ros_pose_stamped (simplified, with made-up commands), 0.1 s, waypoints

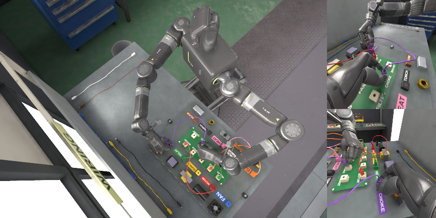R 450 281 59, -56 21 -80, 28 96 6, 1, tips 16 36 124, 17 58 126, 7 45 62, -10 43 55, -21 41 50. L 290 374 66, -31 -51 -80, -82 57 -4, 1, tips 17 -35 124, 16 -57 125, 6 -45 63, -10 -43 56, -22 -42 51. Base. Camera 566 421 1169, -17 -29 -94, -85 53 -1
right_pose: {position: {x: 0.4495, y: 0.2812, z: 0.0593}, orientation: {x: -0.123, y: -0.940, z: -0.072, w: 0.309}}
right_gripper: {position: 0.0008}
right_thumb: {thumb_x: 0.0165, thumb_y: 0.0358, thumb_z: 0.1237}
right_index: {index_x: 0.0169, index_y: 0.0581, index_z: 0.1257}
right_middle: {middle_x: 0.0068, middle_y: 0.0450, middle_z: 0.0624}
right_ring: {ring_x: -0.0097, ring_y: 0.0432, ring_z: 0.0555}
right_little: {little_x: -0.0214, little_y: 0.0414, little_z: 0.0499}
left_pose: {position: {x: 0.2897, y: 0.3741, z: 0.0664}, orientation: {x: 0.435, y: -0.843, z: 0.163, w: 0.271}}
left_gripper: {position: 0.0011}
left_thumb: {thumb_x: 0.0174, thumb_y: -0.0351, thumb_z: 0.1238}
left_index: {index_x: 0.0159, index_y: -0.0573, index_z: 0.1251}
left_middle: {middle_x: 0.0064, middle_y: -0.0451, middle_z: 0.0626}
left_ring: {ring_x: -0.0105, ring_y: -0.0431, ring_z: 0.0557}
left_little: {little_x: -0.0221, little_y: -0.0417, little_z: 0.0512}
base: {forward: 0.0000, left: 0.0000, turn_left: 0.000}

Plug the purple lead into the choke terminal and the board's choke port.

right_pose: {position: {x: 0.4487, y: 0.2814, z: 0.0543}, orientation: {x: -0.123, y: -0.939, z: -0.068, w: 0.314}}
right_gripper: {position: 0.0007}
right_thumb: {thumb_x: 0.0167, thumb_y: 0.0505, thumb_z: 0.1186}
right_index: {index_x: 0.0190, index_y: 0.0411, index_z: 0.1192}
right_middle: {middle_x: 0.0068, middle_y: 0.0451, middle_z: 0.0624}
right_ring: {ring_x: -0.0099, ring_y: 0.0435, ring_z: 0.0555}
right_little: {little_x: -0.0213, little_y: 0.0416, little_z: 0.0505}
left_pose: {position: {x: 0.2895, y: 0.3746, z: 0.0645}, orientation: {x: 0.435, y: -0.843, z: 0.162, w: 0.272}}
left_gripper: {position: 0.0005}
left_thumb: {thumb_x: 0.0178, thumb_y: -0.0514, thumb_z: 0.1179}
left_index: {index_x: 0.0188, index_y: -0.0409, index_z: 0.1185}
left_middle: {middle_x: 0.0064, middle_y: -0.0452, middle_z: 0.0625}
left_ring: {ring_x: -0.0107, ring_y: -0.0434, ring_z: 0.0555}
left_little: {little_x: -0.0217, little_y: -0.0416, little_z: 0.0512}
base: {forward: -0.0002, left: 0.0005, turn_left: 0.001}
